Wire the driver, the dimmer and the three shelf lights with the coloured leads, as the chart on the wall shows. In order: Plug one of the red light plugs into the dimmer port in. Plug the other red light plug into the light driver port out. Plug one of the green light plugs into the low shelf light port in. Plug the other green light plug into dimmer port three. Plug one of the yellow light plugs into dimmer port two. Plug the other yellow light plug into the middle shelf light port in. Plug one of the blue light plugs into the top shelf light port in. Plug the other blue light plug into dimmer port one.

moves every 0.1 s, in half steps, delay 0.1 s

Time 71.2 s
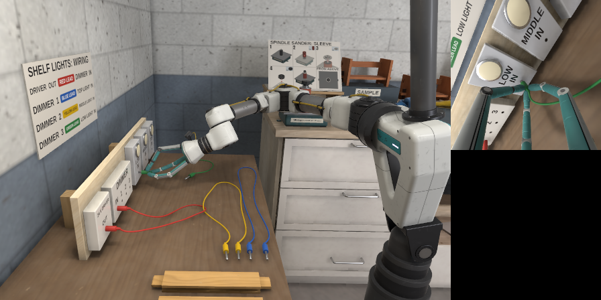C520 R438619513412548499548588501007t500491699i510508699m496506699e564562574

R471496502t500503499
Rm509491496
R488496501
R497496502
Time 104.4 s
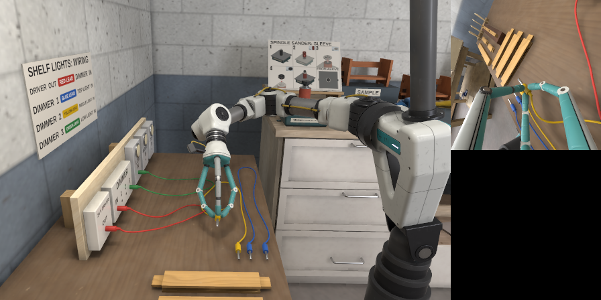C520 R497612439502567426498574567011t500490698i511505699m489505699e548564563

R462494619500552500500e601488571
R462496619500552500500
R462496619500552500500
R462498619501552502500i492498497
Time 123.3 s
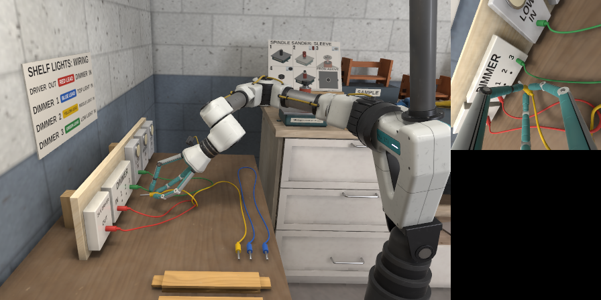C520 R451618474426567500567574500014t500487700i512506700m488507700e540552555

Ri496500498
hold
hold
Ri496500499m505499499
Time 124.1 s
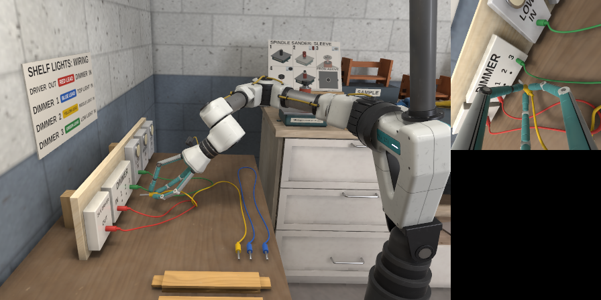C520 R450618474426567500567574500013t500487700i512506699m489506700e540552554

R483496498499504506500
R478498497500506507500m505500498
R470496497500508507500
R466498495500508507500
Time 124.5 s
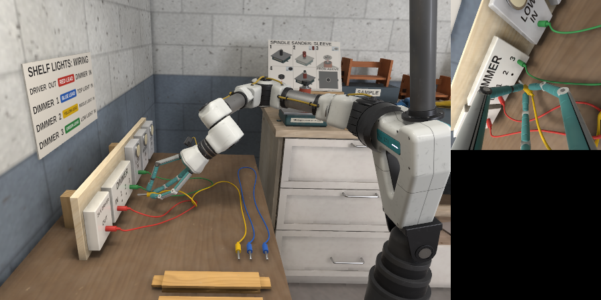C520 R448617474424565501565576499014t500487700i512507700m489506700e539553554

R471498494i494499498
R476498498
R480496497e494498492
R483496498501500502500
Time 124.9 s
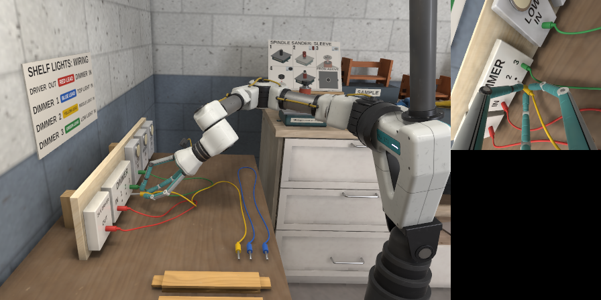C520 R443617474423563504563577497014t500487700i511507700m489507699e537554551

R483496498m505499499
R486498498
R484498499
R483498498i494500498
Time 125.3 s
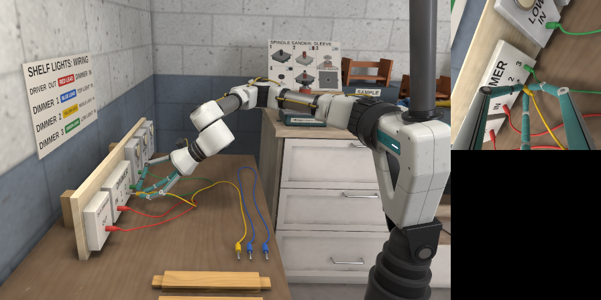C520 R440617474422563504563578497014t500487700i511506700m488507700e536553549

R483496498
R483496498
R486496498m506499498
R489496498i495499498m506498498
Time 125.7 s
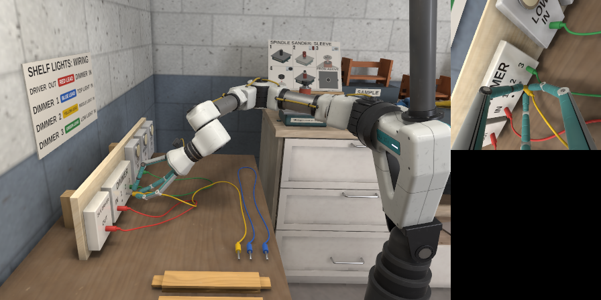C520 R437617474422563504563578497014t500487700i511508700m488507700e535553548

Ri495498498
R496498498
hold
Ri495497499m506497499
hold
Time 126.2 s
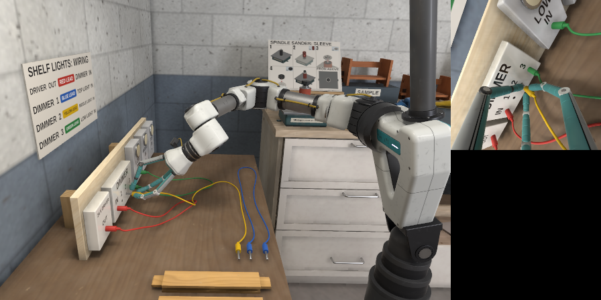C520 R436617474422563504563578497014t500487700i511508699m489507699e535554548

hold
Rt500495500i499500499m500500499
Ri500501499
Rm498501499
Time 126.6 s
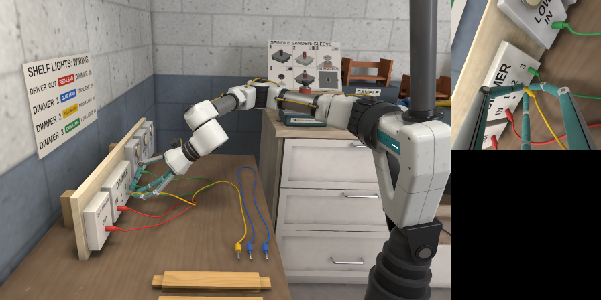C520 R436617474422563504563578497014t500486700i512507699m489507700e535554548

Ri501501499m498501499
Ri501501499
Ri502501500m498501500
R504498499500500503500i502501501m498501501
R512502499500498507500i502501501
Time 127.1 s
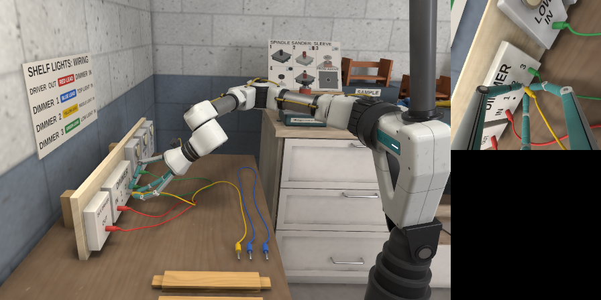C520 R436617474422563504563578497021t500482700i514509698m486509699e535554548

R522506499501496514500
R534512499501492524500
R537514500500492527500
R537514500500492527500e522526529
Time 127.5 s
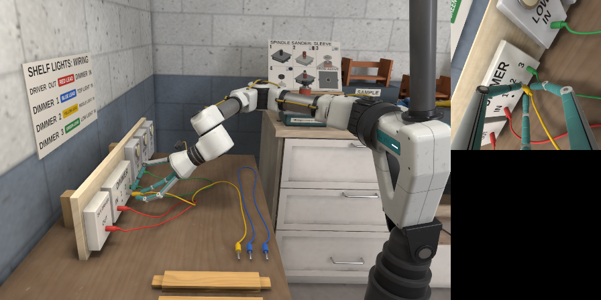C520 R439619474416555502555584499023t500482700i515509699m485509699e537556551

R529508498500494520500
hold
hold
R503498498500500503500
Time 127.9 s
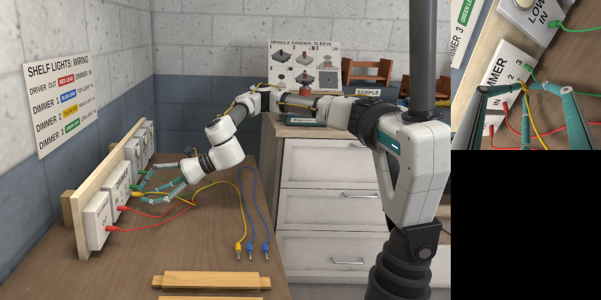C520 R442619474412548500548588500023t500482700i515509699m485509699e539558554

hold
R502498499
hold
Rt500505500i497498501m504498500
hold
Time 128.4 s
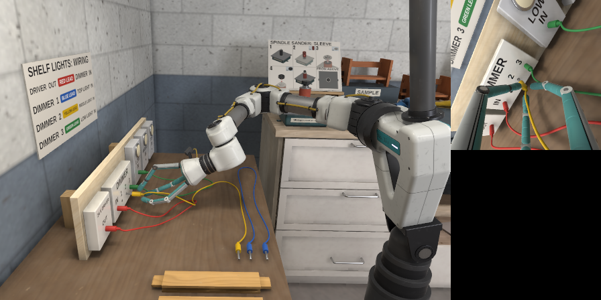C520 R442619474412547500547588500023t500482700i515509699m485509699e539559554

Rt500505500i497498500m504497500
Rt500505500i495497500m504497500
Rt500501500i495497500m504497500
Rm504498500
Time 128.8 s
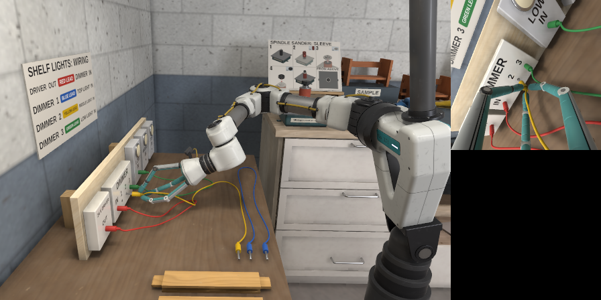C520 R442619474412547500547588500011t500488700i510506700m490506699e539559554

Ri495497499m504498500
Ri499499499m504498500
R500496497t500505498i494497498m505498498
R498494497t500510497i489494496m510495496
R490492497t500510497i488494495m510494495
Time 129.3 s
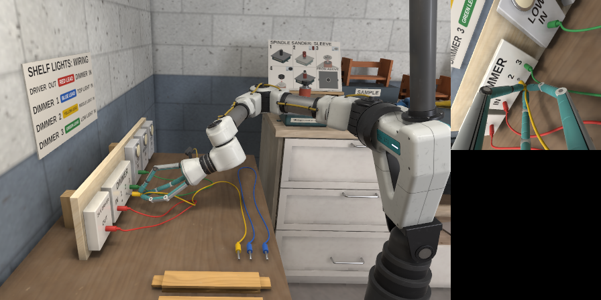C520 R442619474412547500547588500006t500489699i508504700m493504700e539559554

R483492498
R479492498t500506498
R476494498
R476496498
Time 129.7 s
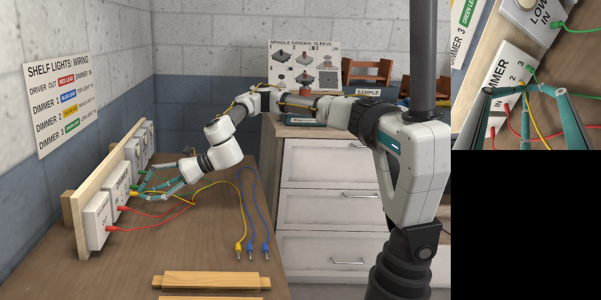C520 R440619474412547500547588500003t500493698i507504699m493504699e538558553

R473496498
R470498497
R469498498
R472498499
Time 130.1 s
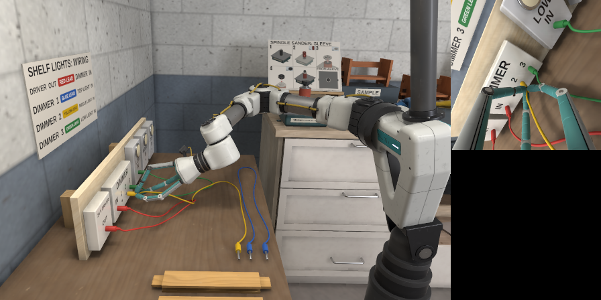C520 R437618474412547500547588500003t500495697i507506699m493505699e538559552

hold
R486498498
R494500499
R499500498
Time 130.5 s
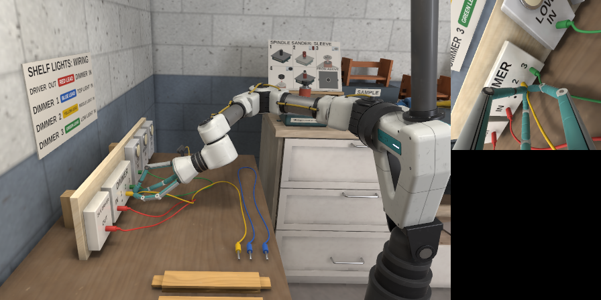C520 R436618474412547500547588500002t500496696i507507699m493504699e537559552

R502500499
R504500499
Re502496503
hold
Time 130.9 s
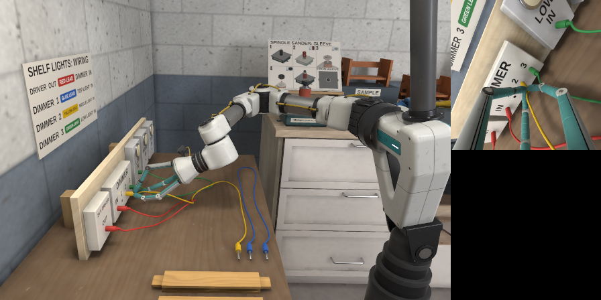C520 R437618474412547500547588500002t500495697i508505699m493502699e538559552

hold
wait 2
Rt500502499i490494496m509497496
Rt500495501i498498498m502501499
Rt500489502i506503500m493506500
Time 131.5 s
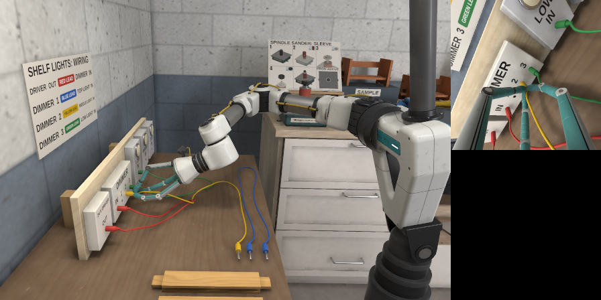C520 R437618474412547500547588500002t500494697i508505699m493502699e538558552

Rt500487502i509505500m491508500
Rt500488502i509505501m490508501
Rt500495501i508505501m495503501
Rt500499500
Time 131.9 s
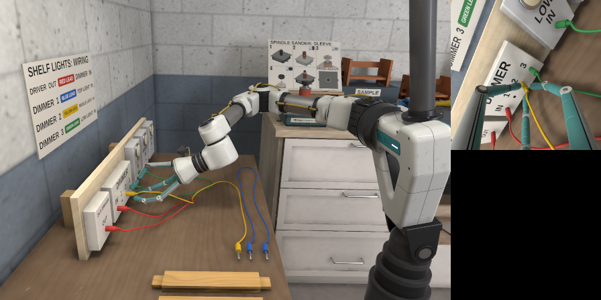C520 R436618474412547500547588500025t500480699i516509699m483510699e538558552

Rt500501500i504503500m501499500
R506492498502500499500
R512484499501500494500i502501500
R523468498500498490500
R535452496501496484500i500500501
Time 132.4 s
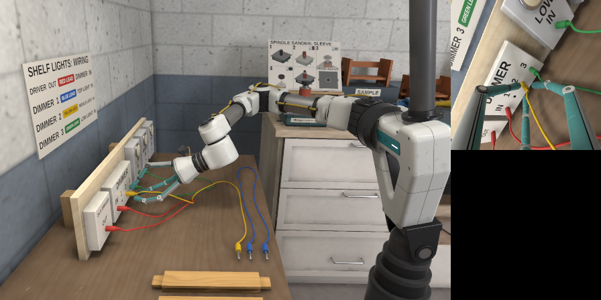C520 R437618474412548500548588500028t500481700i519511699m483510700e538557553

R550444493501486482500i498499500
R564446485502474479500i497498500
R570456480503462480500e552462549
R569468475504454485500
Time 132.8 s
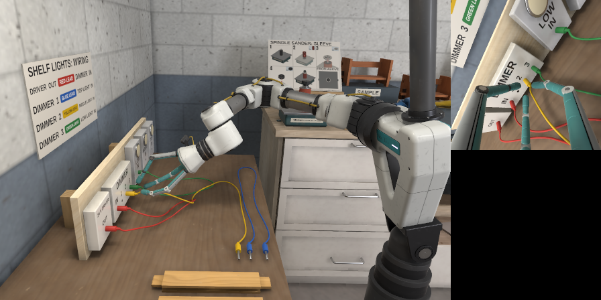C520 R445611473418556493556583505027t500481700i518510700m483510700e543551558

R565482473502450489500
R562490473501448492500
R558496474501448494500
R557496472501448494500
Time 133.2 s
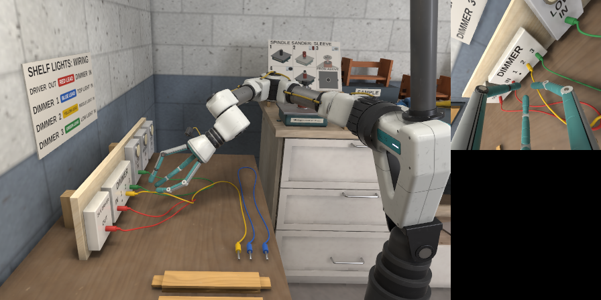C520 R455609468426562474558579521026t500481700i517510700m483510699e551549565

R556498471502448496500
R554498469502448496500
R553498470502448496500e531510524
R553498470500448497500e527512520
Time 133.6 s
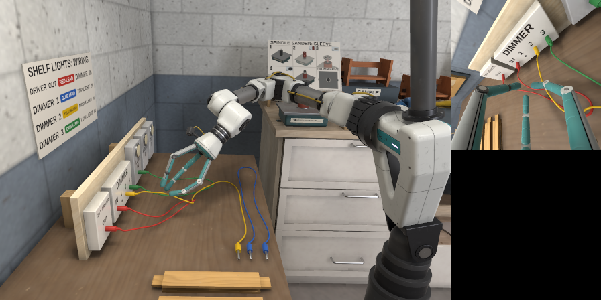C520 R463609463435564458553577535026t500481700i517510700m483510699e556550569

R552498469500448497500
R552496469502448499500
R552498469502448499500
R552500469502448499500
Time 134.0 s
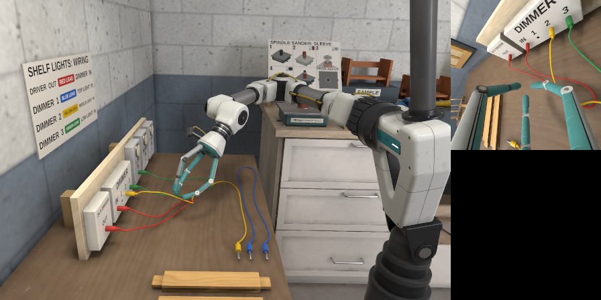C520 R473609457452565442542576550026t500481700i517510700m483510699e559552571

R552500466500448500500
R552498466500448500500
R552498466500446500500
R554498465500446500500
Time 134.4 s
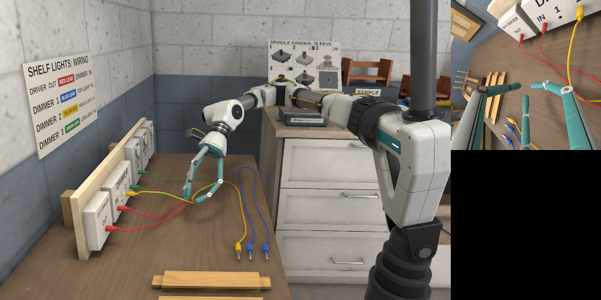C520 R481609452469566432527575560026t500481700i517510700m483510699e558558571

R554498465500446500500
R554500465500448500500
R552500466500448500500
R551504464500448500500e465520474
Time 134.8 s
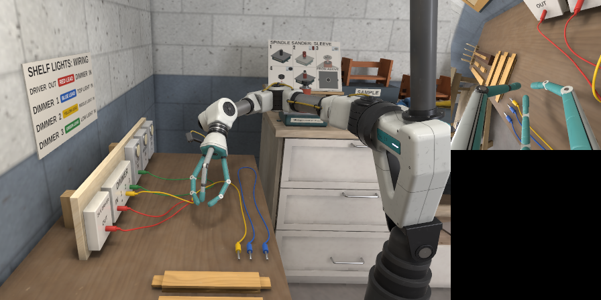C520 R490609446489566426510575566026t500481700i517510700m483510699e554562568

R551510464500448500500e462518469
R551516462500448500500
R548524464500452500500
R545532466500456500500
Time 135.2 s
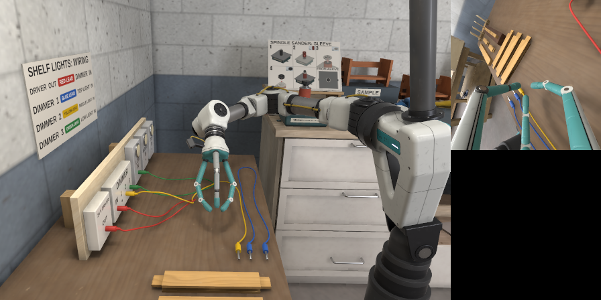C520 R498611441507566426494575566026t500481700i517510700m483510699e550563564

R537538472500464500500
R529538478500472500500
R521532484503480500500
R514524489503486500500
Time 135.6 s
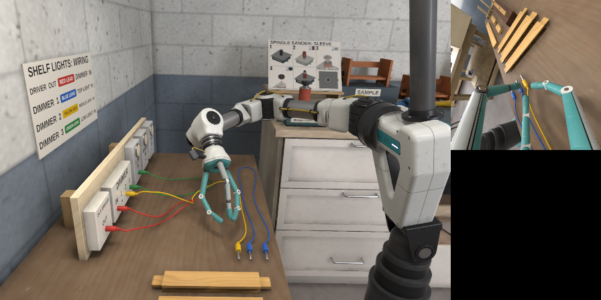C520 R505616437522566429480575563026t500481700i517510700m483510699e544567559

R510514493
R506508495500496500500
hold
hold
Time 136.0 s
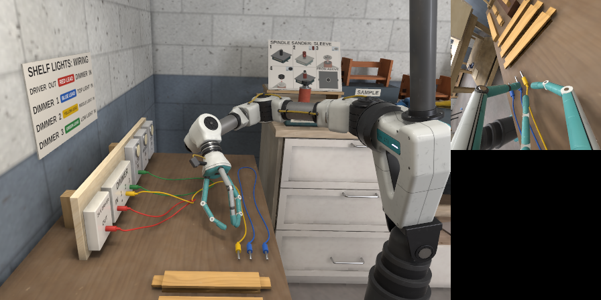C520 R507620436527567431476574563026t500481700i517510700m483510699e543569557

hold
R504500492
R508504484
R514510472
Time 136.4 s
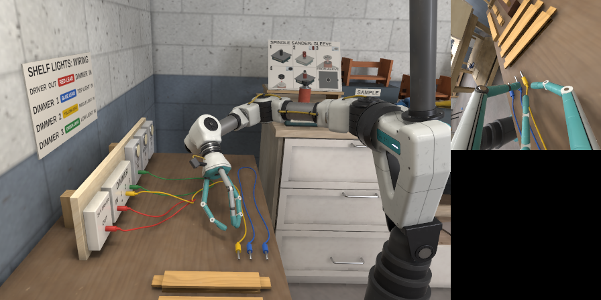C520 R507620436527567431476574562026t500481700i517510700m483510699e543569557

R517514460
R520520453
R520526450500498500500e479510476
R518528457
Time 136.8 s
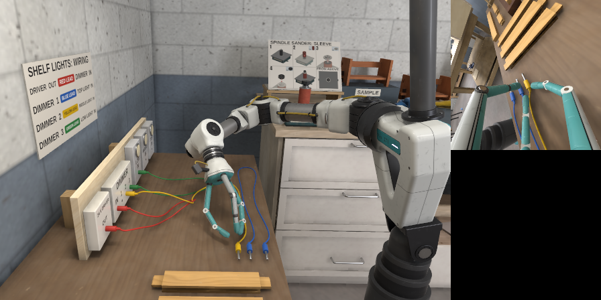C520 R509623430527567431476574562026t500481700i517510700m483510699e541570555

R513528468
R509522478
R508520487
hold
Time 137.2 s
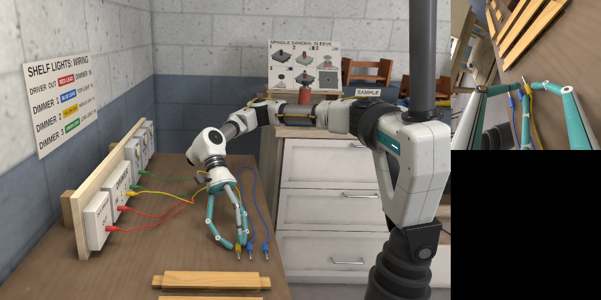C520 R511627425528567431476575562026t500481700i517510700m483510699e538572552

R504508495
hold
Rm500501500
hold
Ri500503501m499502501
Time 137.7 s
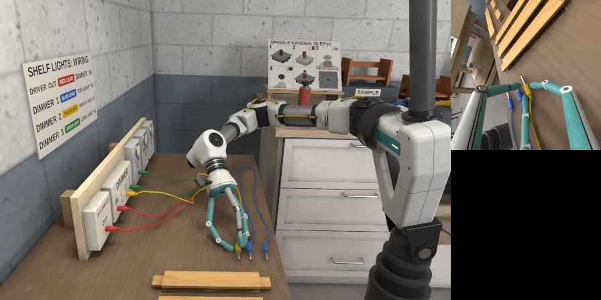C520 R511628425528567431476575562025t500481700i516508699m484508699e538572551

Rm499503501
hold
Rt500503500i498501501m502501501
Rt500505500i496499500m504499500
Rt500505500i495499500
Rt500502499i496499499m503499499
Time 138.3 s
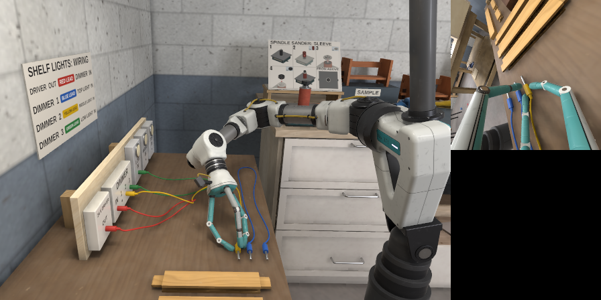C520 R511628425528567431476575562019t500484700i514507699m486507699e538572551

Rt500505498i493497498m507497498
Ri493497498
Rm507497498
hold
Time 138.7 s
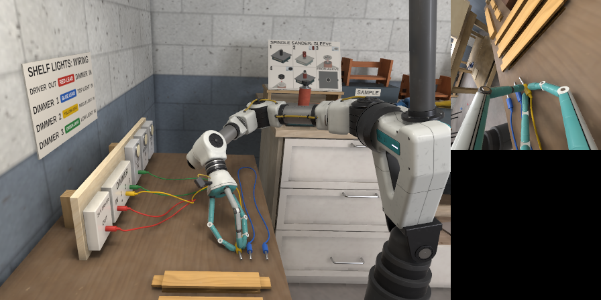C520 R511629425528567431476575562012t500489698i512504699m488505699e538573551

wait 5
R502496499
R502494499
R502490499
R502484499
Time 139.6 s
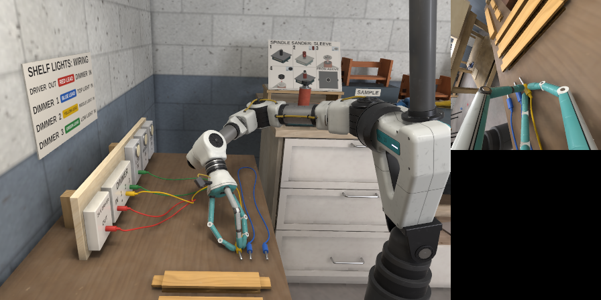C520 R511628425528567431476575562011t500490698i512504699m488505699e538572551

R502474499
R503464498
R503456498
R503452498
